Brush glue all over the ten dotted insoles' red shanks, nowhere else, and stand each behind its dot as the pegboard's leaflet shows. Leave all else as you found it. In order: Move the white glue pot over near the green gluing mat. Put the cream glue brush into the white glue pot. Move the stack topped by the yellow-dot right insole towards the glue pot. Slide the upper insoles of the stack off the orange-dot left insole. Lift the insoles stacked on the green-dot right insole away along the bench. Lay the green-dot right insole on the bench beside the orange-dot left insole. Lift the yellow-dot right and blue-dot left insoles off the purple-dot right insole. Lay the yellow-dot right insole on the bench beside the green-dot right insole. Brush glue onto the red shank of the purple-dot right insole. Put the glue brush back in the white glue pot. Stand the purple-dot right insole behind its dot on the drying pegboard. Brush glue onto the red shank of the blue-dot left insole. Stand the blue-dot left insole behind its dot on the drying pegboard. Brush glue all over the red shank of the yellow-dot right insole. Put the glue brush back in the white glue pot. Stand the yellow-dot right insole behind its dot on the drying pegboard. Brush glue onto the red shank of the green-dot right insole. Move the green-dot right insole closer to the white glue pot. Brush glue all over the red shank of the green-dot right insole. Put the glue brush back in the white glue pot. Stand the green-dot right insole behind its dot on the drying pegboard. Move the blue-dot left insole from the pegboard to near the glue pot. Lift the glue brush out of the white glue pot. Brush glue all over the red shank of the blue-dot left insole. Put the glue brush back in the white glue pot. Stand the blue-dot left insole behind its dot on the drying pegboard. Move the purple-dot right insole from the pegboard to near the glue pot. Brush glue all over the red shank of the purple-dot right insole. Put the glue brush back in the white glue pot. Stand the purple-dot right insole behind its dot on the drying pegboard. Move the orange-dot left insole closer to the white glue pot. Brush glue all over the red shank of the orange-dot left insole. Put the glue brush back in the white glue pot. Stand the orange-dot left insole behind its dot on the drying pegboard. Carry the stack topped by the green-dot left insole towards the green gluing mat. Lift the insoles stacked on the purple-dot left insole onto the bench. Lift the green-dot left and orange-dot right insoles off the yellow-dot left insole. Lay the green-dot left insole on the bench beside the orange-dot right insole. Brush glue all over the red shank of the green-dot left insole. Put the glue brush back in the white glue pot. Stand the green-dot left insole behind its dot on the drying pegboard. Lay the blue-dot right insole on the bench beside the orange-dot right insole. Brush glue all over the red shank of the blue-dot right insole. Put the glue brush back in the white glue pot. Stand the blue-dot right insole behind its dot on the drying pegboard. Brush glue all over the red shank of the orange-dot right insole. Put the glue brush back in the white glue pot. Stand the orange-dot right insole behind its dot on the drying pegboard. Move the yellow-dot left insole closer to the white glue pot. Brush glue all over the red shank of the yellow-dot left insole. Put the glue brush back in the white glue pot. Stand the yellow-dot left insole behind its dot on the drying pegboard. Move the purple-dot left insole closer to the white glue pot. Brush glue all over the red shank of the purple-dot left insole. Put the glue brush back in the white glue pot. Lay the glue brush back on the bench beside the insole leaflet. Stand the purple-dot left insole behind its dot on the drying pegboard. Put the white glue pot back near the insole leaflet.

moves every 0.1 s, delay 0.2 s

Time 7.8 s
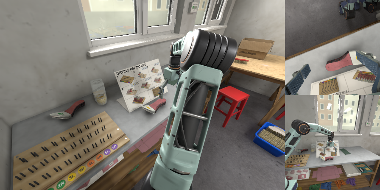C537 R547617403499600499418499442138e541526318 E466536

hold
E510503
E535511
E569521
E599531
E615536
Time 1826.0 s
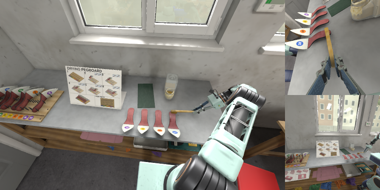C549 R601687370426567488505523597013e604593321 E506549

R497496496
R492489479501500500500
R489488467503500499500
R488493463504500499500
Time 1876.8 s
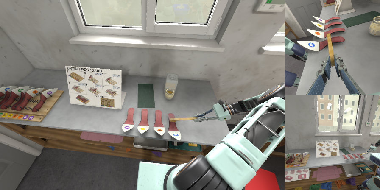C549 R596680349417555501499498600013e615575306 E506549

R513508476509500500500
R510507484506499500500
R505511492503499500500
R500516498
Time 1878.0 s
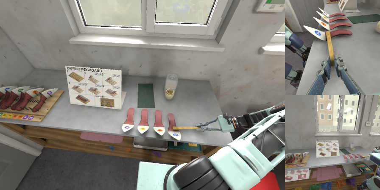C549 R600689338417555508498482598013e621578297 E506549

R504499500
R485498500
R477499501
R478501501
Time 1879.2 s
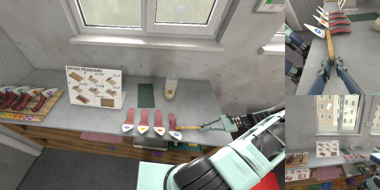C549 R605688339418557508498482598013e621579296 E506549

R477499501
R477500500
R487501500
R500501500500500499500
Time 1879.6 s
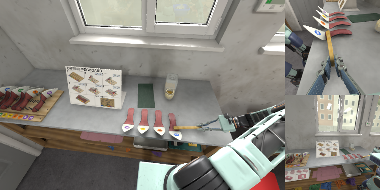C549 R600688338418557508498482598013e621577297 E506549

R511501500
R518500500
R521500499500501500500
R520500500500501499500
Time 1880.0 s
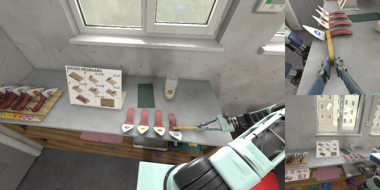C549 R600688338419558508498482598013e621576297 E506549

R504499500e502500497
R485498500e500492498
R477498500500500500500
R478500500
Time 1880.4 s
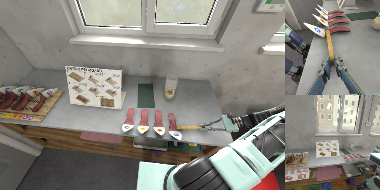C549 R605688338419558509498482598013e622579296 E506549

R487502500
R499501500
R511500500500500499500
R518500500
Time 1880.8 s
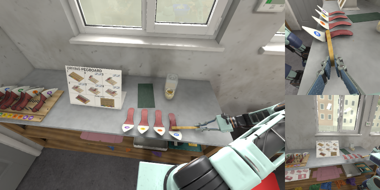C549 R598688338419558509498482598013e621574296 E506549

R522500500
R520500500
R503499500
R485498500
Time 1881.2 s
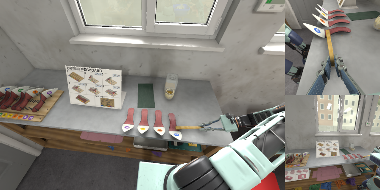C549 R605688339420559509498482598013e621577296 E506549

R477499500
R478500500
R487502500
R499502500500500499500
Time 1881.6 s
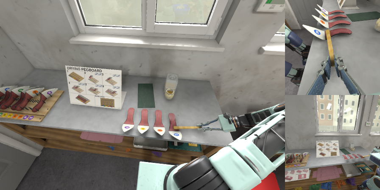C549 R600688338420559509498482598013e621575296 E506549

R511501500
R518500500500500499500
R522500500
R520500500
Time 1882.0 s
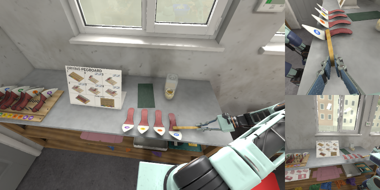C549 R601688338420560509498482598013e620574296 E506549

R503498500
R485497500
R477498500
R478501500
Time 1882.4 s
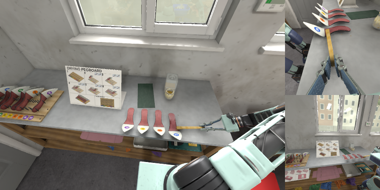C549 R605688338420560509498482598013e621577296 E506549

R487502500500500500500
R499502500500500499500
R511500500
R518500500
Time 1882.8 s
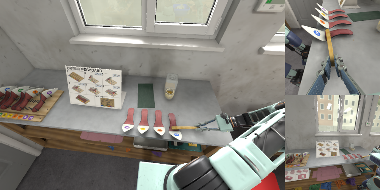C549 R598688338421560509498482598013e620572296 E506549

R522500500
R519500500500501499500
R503499500
R485497500500500500500
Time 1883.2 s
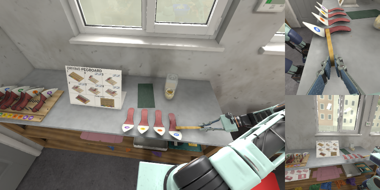C549 R606688338421561509498482598013e621575296 E506549

R477498500
R478500500
R487502501500500500500
R500502501500500499500
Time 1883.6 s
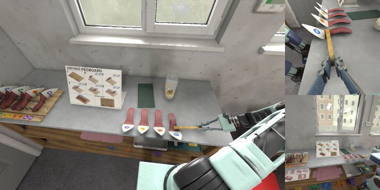C549 R600688338422562510498482598013e620572296 E506549

R511501500
R518500499
R520500499
R518500500500500499500
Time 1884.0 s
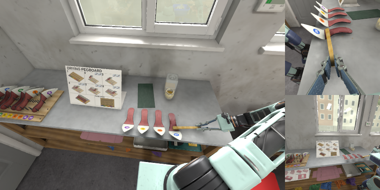C549 R601688338422562509498482598013e620571297 E506549

R510500500
hold
hold
R478498501
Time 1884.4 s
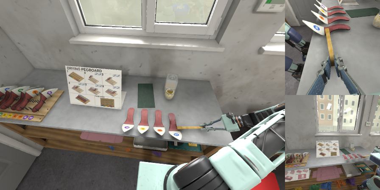C549 R607688338423563510498482598013e621574296 E506549

R457496502500500499500
R456497501
R471500500
R487502500
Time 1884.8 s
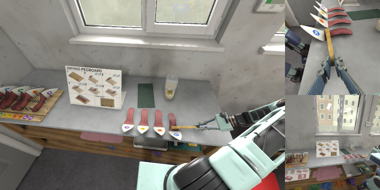C549 R595687339424564510498482598013e619569297 E506549

R499502501500500500500
R511501500
R520500500
R524500500500500499500
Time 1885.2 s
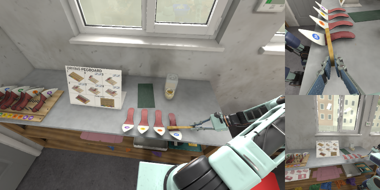C549 R591688339424564510498482598013e617566298 E506549

R521500499
R503498499
R484497500e499491497
R475498501
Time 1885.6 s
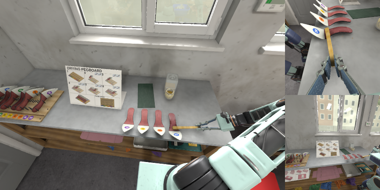C549 R600688339424565510497482598013e618569297 E506549

R476500500
R486502500500501500500
R499502500
R512501500500500500500
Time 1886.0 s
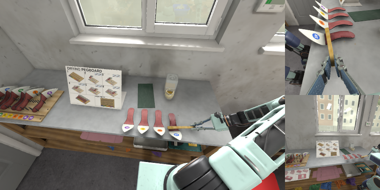C549 R591687339424565510497482598013e617565297 E506549

R520500500
R523500500500500499500
R521500500
R504498500
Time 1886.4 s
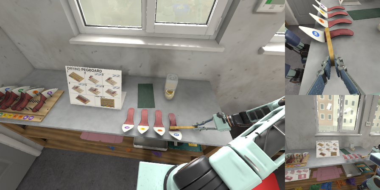C549 R596688339425565510498482598013e618567297 E506549

R485497500
R475498500
R475501500
R486502500
